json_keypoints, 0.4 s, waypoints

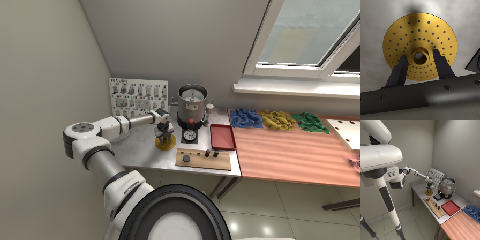R 730 52 24, 0 0 -100, 34 -94 0, 48. Base. Camera 249 -6 743, 67 -5 -74, -8 -100 0
{"arm": {"points": [729.6, 52.0, 143.9, 718.0, 83.6, 23.8, 741.2, 19.7, 23.9]}, "base": [0.0, 0.0, 0.000]}

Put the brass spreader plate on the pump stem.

{"arm": {"points": [729.3, 52.3, 136.4, 719.8, 78.3, 16.4, 739.0, 25.8, 16.5]}}
